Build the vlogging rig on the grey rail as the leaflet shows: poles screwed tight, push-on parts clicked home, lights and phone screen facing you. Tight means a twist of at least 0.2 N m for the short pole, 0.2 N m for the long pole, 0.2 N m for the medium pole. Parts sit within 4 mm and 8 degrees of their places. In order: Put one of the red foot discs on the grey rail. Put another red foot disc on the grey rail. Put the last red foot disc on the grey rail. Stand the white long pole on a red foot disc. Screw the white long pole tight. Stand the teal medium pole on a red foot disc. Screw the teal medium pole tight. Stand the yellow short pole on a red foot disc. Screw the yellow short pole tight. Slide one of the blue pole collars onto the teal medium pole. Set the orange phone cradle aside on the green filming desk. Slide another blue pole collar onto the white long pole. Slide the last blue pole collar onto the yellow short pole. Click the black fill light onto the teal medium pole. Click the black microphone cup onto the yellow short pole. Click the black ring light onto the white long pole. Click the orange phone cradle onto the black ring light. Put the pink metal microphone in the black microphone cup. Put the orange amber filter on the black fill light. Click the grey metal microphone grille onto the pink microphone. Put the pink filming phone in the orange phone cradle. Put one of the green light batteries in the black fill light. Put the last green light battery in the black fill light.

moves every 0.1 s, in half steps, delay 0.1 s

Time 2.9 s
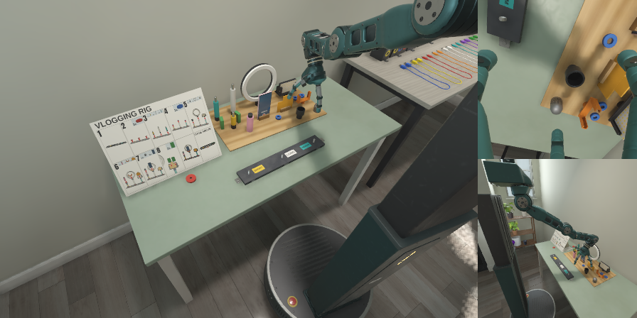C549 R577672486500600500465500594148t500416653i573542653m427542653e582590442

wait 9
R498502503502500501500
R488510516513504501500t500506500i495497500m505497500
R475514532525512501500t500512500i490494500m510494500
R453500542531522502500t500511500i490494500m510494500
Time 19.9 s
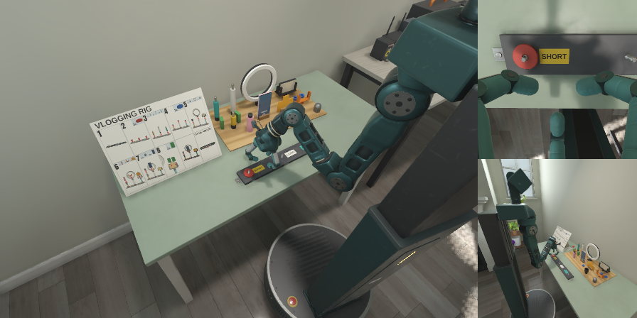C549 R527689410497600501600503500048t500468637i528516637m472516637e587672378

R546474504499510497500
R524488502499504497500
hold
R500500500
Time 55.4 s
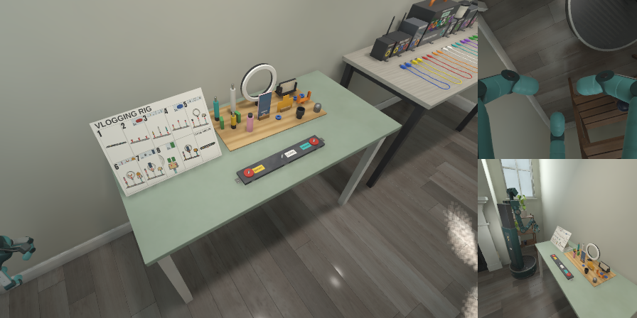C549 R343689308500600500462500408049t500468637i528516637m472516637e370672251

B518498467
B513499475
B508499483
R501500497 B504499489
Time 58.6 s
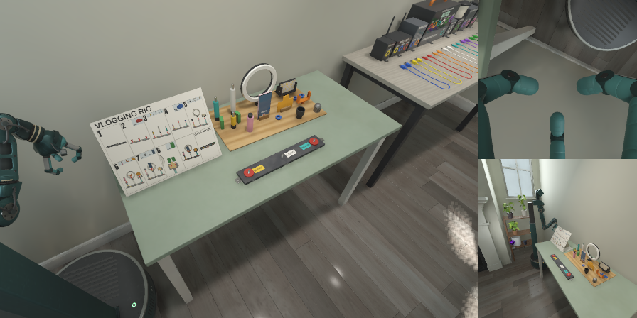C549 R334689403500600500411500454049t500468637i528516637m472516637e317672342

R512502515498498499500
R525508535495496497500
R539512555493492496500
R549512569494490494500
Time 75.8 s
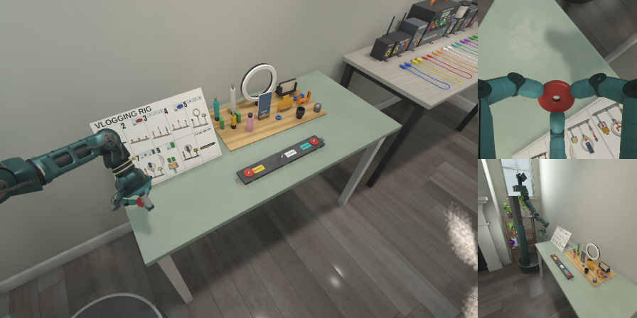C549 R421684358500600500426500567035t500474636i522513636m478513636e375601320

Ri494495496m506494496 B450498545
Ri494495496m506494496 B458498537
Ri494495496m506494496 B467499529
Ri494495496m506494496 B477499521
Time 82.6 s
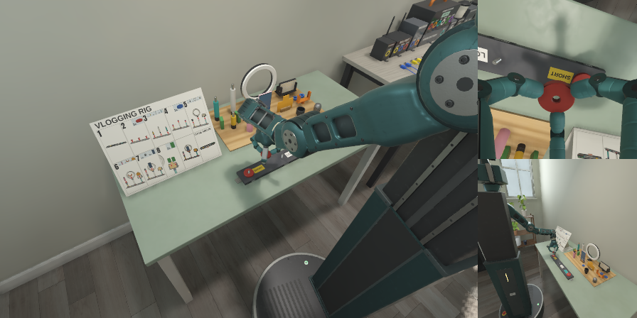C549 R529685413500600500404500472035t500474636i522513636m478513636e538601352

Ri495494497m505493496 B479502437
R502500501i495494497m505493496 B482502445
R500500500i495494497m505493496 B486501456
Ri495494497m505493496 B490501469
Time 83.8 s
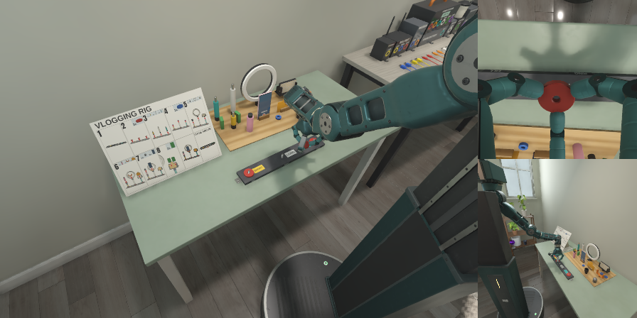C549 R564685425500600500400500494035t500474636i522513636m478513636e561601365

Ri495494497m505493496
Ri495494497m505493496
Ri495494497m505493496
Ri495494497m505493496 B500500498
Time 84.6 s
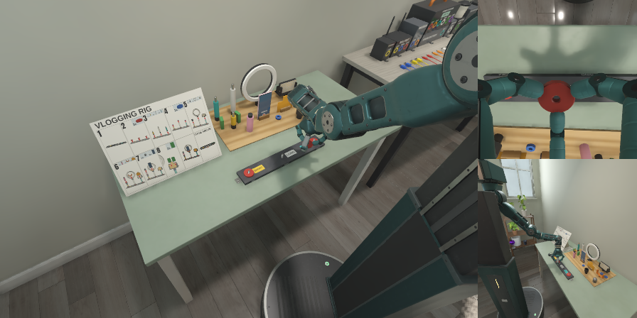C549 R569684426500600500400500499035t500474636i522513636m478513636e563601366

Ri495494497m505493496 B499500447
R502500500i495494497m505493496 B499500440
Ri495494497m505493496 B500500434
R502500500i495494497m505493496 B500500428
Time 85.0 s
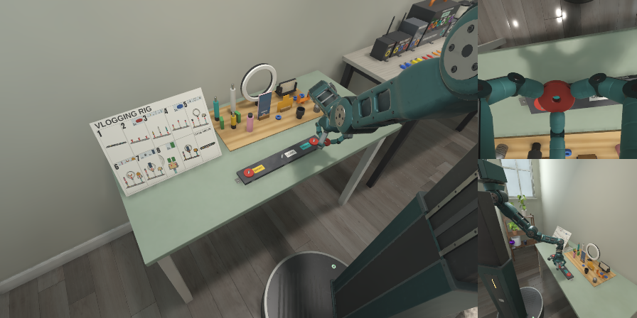C549 R589685429500600500401500516035t500474636i522513636m478513636e572601370

Ri495494497m505493496 B500500424
Ri495494497m505493496 B500500423
Ri495494496m505493496 B500500423
Ri495494496m505493496 B500500425
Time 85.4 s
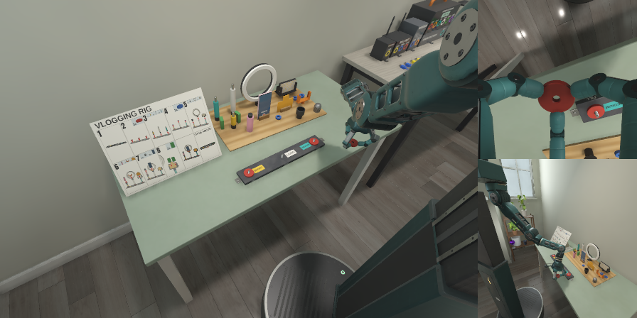C549 R616685427500600500407500538035t500474636i522513636m478513636e586601374

Ri495494497m505493496 B501500429
Ri495494497m505493496 B501500435
Ri496494497m505493496 B500500441
Ri495494497m505493496 B500500450
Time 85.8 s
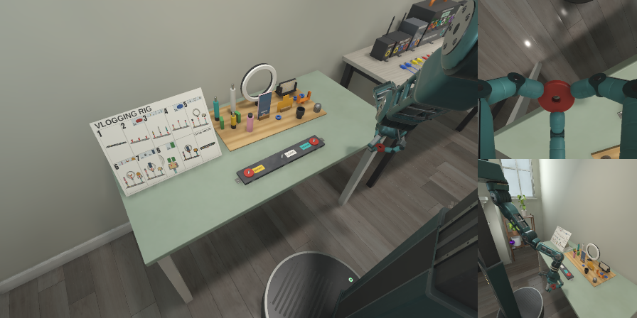C549 R640685420500600500418500557035t500474636i522513636m478513636e599601374

Ri495494497m505493496 B500500460
Ri495494497m505493496 B500501470
R497498499i495494497m505493497 B501501481
Ri495494497m505493497
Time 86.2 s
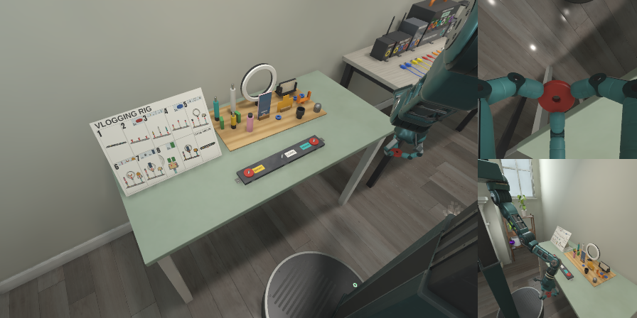C549 R652685414500600500425500566035t500474636i522513636m478513636e608601373

R497500502i495494496m505493496 B506501499
Ri495494497m505493496 B516501500
Ri496494497m505493496 B528500497
Ri496494497m505493496 B538500492
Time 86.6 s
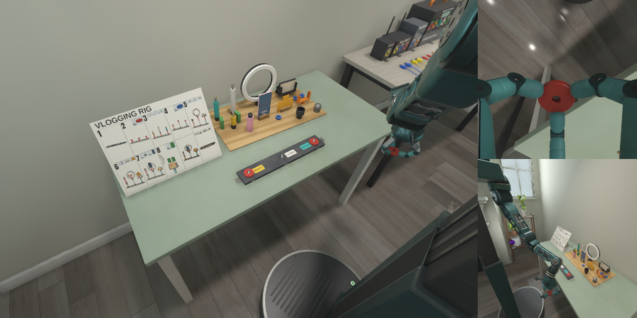C549 R648684417500600500424500565035t500474636i522513636m478513636e605601375

Ri496494497m505493496 B546500492
Ri496494497m505493496 B554499492
Ri496494497m505493496 B560499491
Ri496494497m505493496 B564499493
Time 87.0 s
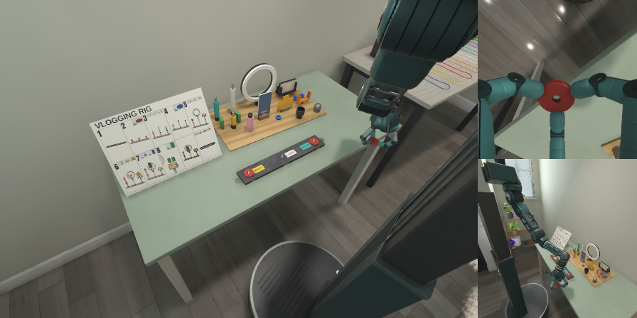C549 R632685431500600500425500566035t500474636i522513636m478513636e590601388

Ri496494497m505493496 B565499495
Ri496494497m505493496 B565498495
Ri496494497m505493496 B563498495
Ri496494497m505493496 B559498497
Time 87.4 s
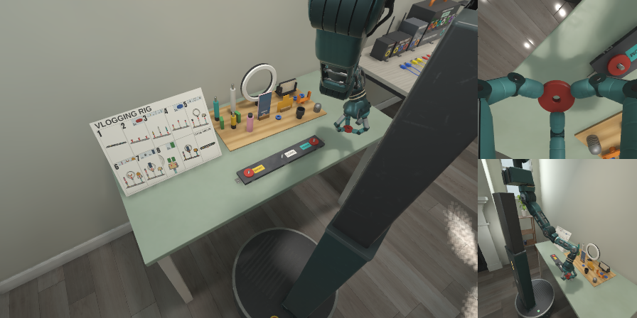C549 R611685450500600500425500566035t500474636i522513636m478513636e570601407

Ri496494497m505493496 B552499499
Ri496494497m505493496 B544499501
Ri496494496m505493496 B535499501
Ri496494496m505493496 B524499501
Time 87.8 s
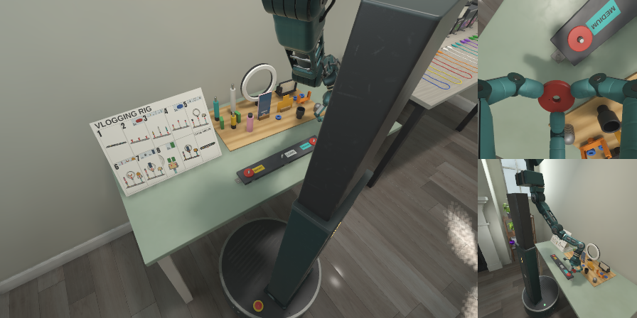C549 R595685465501600500426501567035t500474636i522513636m478513636e553601423

Ri496494497m505493496 B513499501
Ri496494497m505493496
Ri496494497m505493496
Ri496494497m505493496
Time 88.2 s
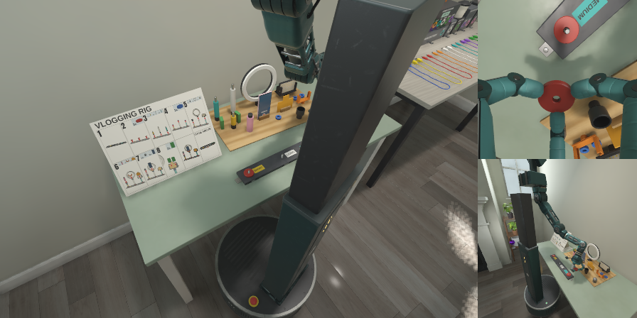C549 R591685468500600500426501567035t500474636i522513636m478513636e547601427

Ri496494497m505493496
Ri496494497m505493496
Ri496494497m505493496
Ri496494497m505493496
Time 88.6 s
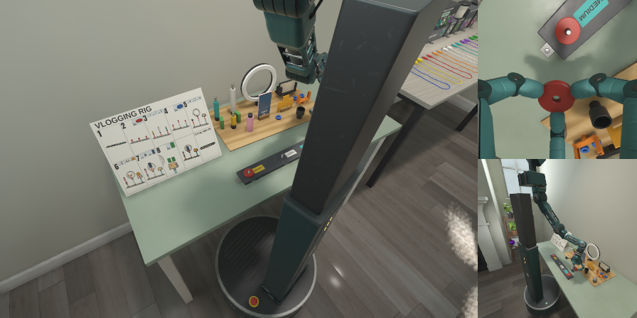C549 R592685468500600500426500567035t500474636i522513636m478513636e548601427

Ri496494497m505493496
Ri496494497m505493496
Ri496494497m505493496
R491500494i496494497m505493496 B500500500
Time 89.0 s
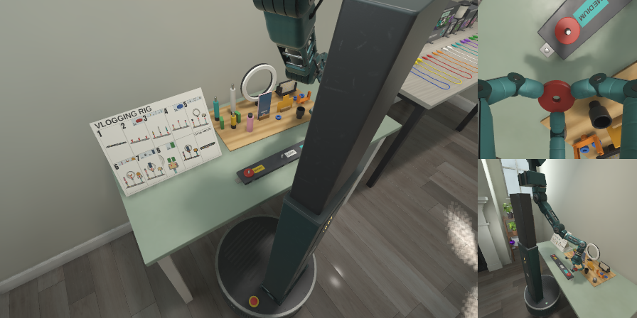C549 R592684467500600500425500567035t500474636i522513636m478513636e547601427

R474502481i496494497m505493496
R451504464497502499500i496494497m505493496
R434502447i496494497m505493496
R422502436500502500500i496493497m505493496
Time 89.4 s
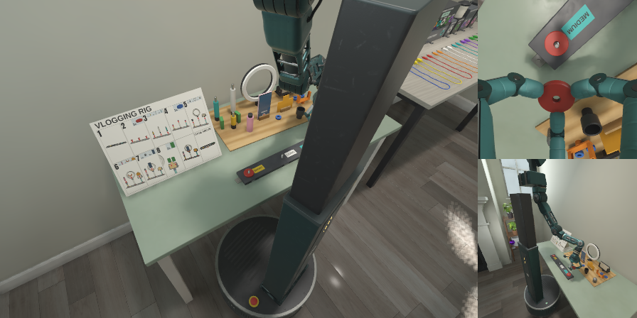C549 R584685462501600499426501567035t500474636i522513636m478513636e542607421

R417502432500502500500i496493497m505493496
R417500432i496493497m505493496
R420500433500502500500i496493497m505493496
R420504433i496493497m505493496
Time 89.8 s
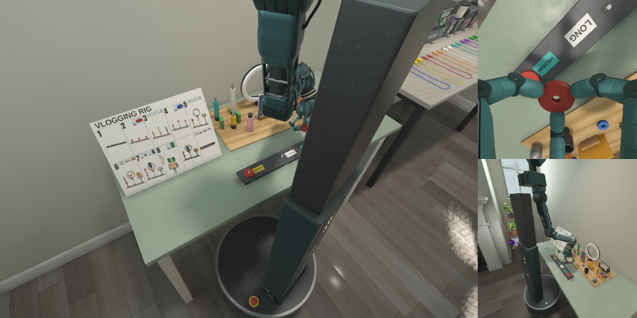C549 R564685445501600499427502568035t500474636i522513636m478513636e527618397

R420508433i496493497m505493496
R427512437i496493497m505493496
R441520447i496493497m505493496
R459530465i496493498m505493497
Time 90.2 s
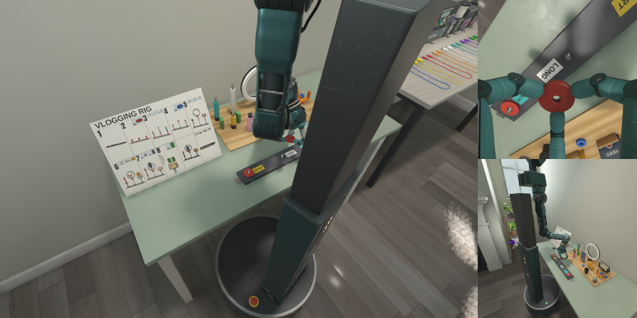C549 R548688432502600499427502569035t500474636i522513636m478513636e520620381

R481534486i496493498m505493497
R495528496i496493497m505493496
R500514500t500507497i496493497m505493496
Ri496493497m505493496
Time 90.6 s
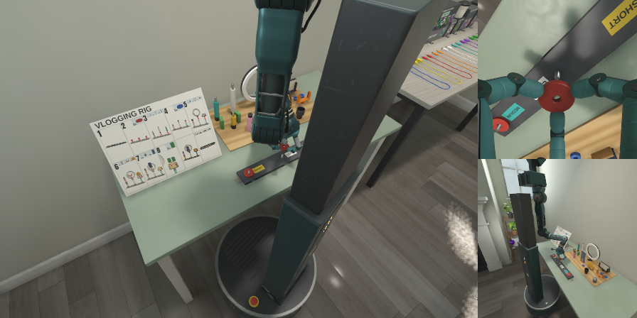C549 R546693430501600499427501569035t500474636i522513636m478513636e520620379

Rt500506497i496493497m505493496
Ri496493497m505493496
R501508502i496493497m505493496
R501524502i496493497m505493497
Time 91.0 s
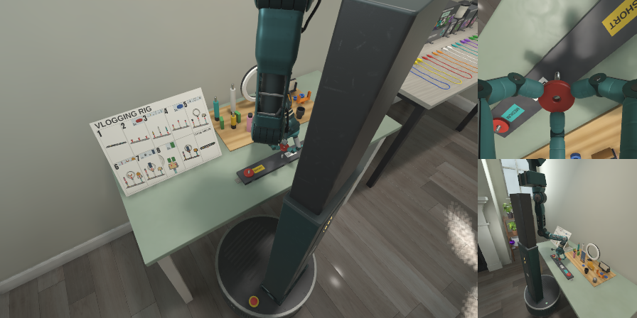C549 R546694430501600499427501569035t500474636i522513636m478513636e520620380

R499538503i496493497m505493497
R499542503i496493497m505493497
R500536500i496493497m505493496
R500524500501502502500i496493497m505493496
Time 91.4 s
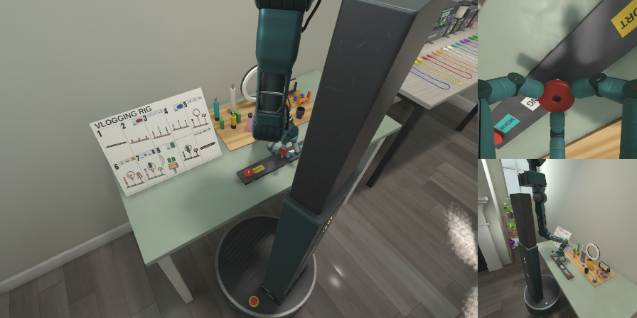C549 R546702430501600499427501569035t500474636i522513636m478513636e520620382

R500514500i496493497m505493496
R500508500500500500500i496493497m505493496
R500508500i496493497m505493496
R500506500i496493497m505493496
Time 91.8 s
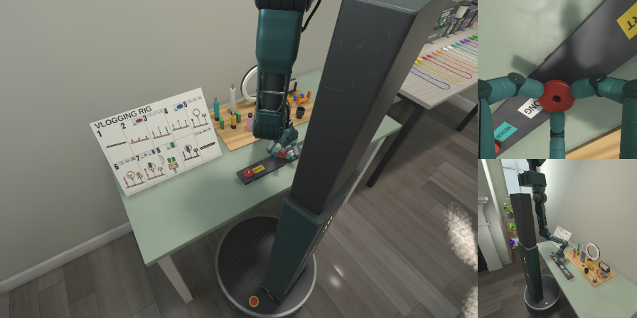C549 R546705430500600499428501569035t500474636i522513636m478513636e521620384

R500506500i496493497m505493496
Ri496493497m505493496
R500500500i496493497m505493496
Ri496493497m505493496
Ri496493497m505493496
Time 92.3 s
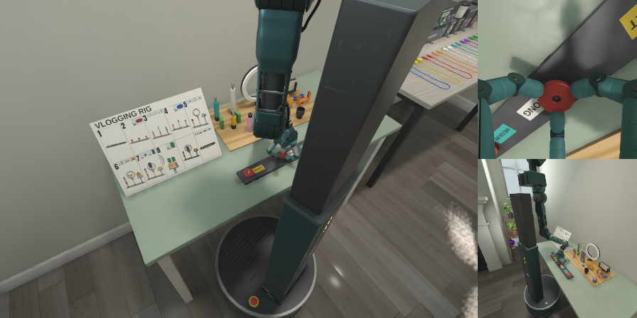C549 R546706430500600499428501569035t500474636i522513636m478513636e521620384

R500504500i496493496m505493496
R500512500i496493496m505493496
R500516500i496493497m505493496
R500514500i496493497m505493496
R500510500i496493497m505493496
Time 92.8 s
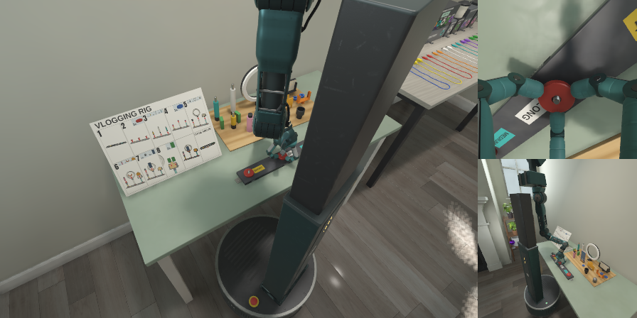C549 R546708430500600499428501569035t500474636i522513636m478513636e521620385

Ri496493497m505493496
R500502500i496493497m505493496
Ri496493497m505493496
Ri496493497m505493496
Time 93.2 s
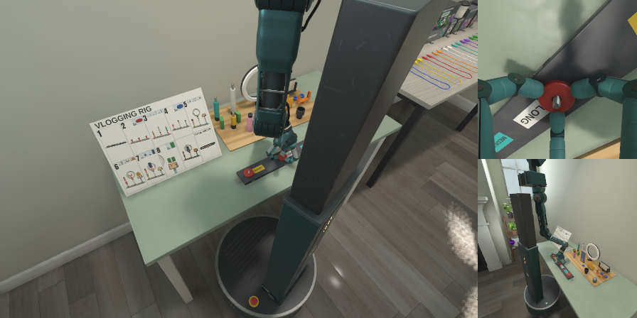C549 R546709430500600499428501569035t500474636i522513636m478513636e521620386

Rt500503498i498496498m503496498
Rt500501500i500499500m500499500
Rt500499500i501500500m499500500
Rt500498500i501501500m499501500
Rt500498500i502501500m498501500
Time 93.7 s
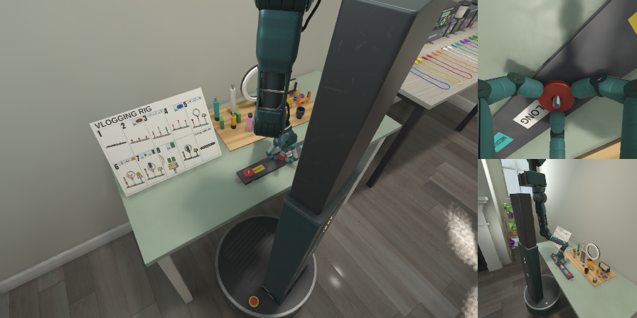C549 R546709430500600499428501569037t500473637i523513636m477513637e521620386

Rt500497500i502501500m498501500
Rt500496500i504502500m496502500
hold
hold
hold
